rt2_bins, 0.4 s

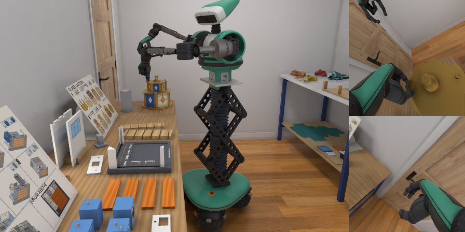R 399 -451 340, 1 0 -100, 99 -15 1, 38, tips 15 20 124, 24 73 126, 6 73 125, -9 40 66, -21 39 60. L 451 -140 192, -1 1 -100, 1 100 1, 7, tips 20 -31 124, 16 -62 125, 6 -45 62, -10 -43 56, -22 -42 51. Base. Camera 823 1744 513, -27 -92 -30, -96 29 -2

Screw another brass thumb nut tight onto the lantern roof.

0 128 128 128 128 128 128 154 128 128 128 128 128 128 128 128 128 128 128 128 128 128 128 128 128 128 128 128 105 255 126 128 128 128 129 128 128 128 128 128 128 128 128 128 128 128 128 128
